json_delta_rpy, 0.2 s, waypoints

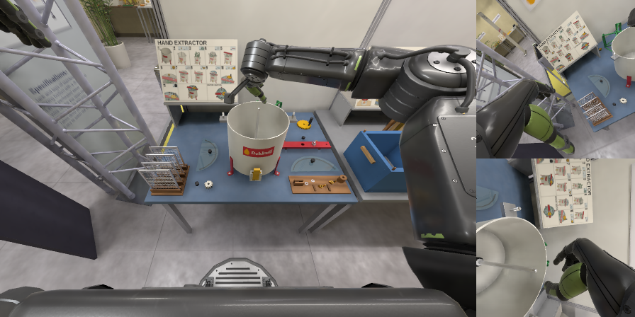R 642 -78 1095, 31 -51 -81, 86 51 1, 22, tips 15 21 124, 15 72 125, 7 43 74, -10 40 66, -22 39 59. L 395 362 1312, 0 0 -100, -100 0 0, 96, tips 15 12 123, 21 -106 124, 4 -106 125, -13 -107 122, -28 -104 102. Base. Camera 100 2 1397, 64 0 -77, 0 -100 0

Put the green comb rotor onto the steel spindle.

{"right": {"position": {"x": 0.9, "y": 0.0, "z": 3.3}, "rotation": {"roll": -0.1, "pitch": 0.0, "yaw": 0.0}, "thumb": {"thumb_x": 0.2, "thumb_y": -0.7, "thumb_z": -0.4}, "index": {"index_x": 0.3, "index_y": 0.2, "index_z": 0.2}, "middle": {"middle_x": 0.0, "middle_y": 0.6, "middle_z": -0.4}, "ring": {"ring_x": -0.1, "ring_y": 0.1, "ring_z": -0.6}, "little": {"little_x": 0.3, "little_y": -0.1, "little_z": 0.0}}, "left": {"position": {"x": 0.6, "y": 0.0, "z": -0.2}}, "base": {"forward": 0.1, "left": -0.1, "turn_left": 0.0}}
